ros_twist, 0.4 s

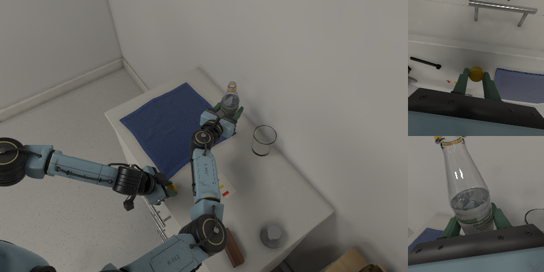R 714 -423 140, 92 -35 -17, -35 -94 1, 58. L 422 -269 33, 34 -43 -83, 79 61 1, 31. Camera 10 -444 1006, 54 9 -83, 18 -98 1

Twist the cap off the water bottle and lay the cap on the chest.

right_twist: {linear: {x: 0.000, y: 0.000, z: 0.000}, angular: {x: 0.00, y: 0.00, z: 0.00}}
right_gripper: {position: 0.055}
left_twist: {linear: {x: -0.001, y: 0.001, z: -0.033}, angular: {x: 0.02, y: 0.00, z: 0.00}}
left_gripper: {position: 0.029}
